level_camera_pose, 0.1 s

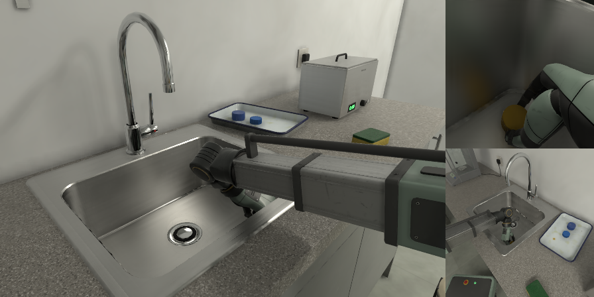R 96 504 641, 10 95 29, 94 0 -34, 22, tips 15 20 124, 15 70 125, 7 44 70, -10 40 62. Camera 1274, 0 42 91, 100 1 0
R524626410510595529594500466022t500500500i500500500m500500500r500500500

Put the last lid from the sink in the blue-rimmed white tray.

R524619410510595529594500466007t501512499i501490499m500500497r500500497
